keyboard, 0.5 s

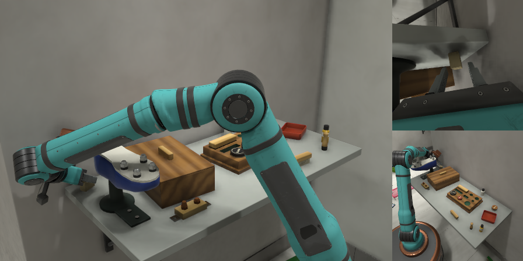R -347 602 1097, 36 57 74, -90 0 43, 48. Camera 640, -1 38 92, 100 2 0

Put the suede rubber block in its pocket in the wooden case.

> f2 x35
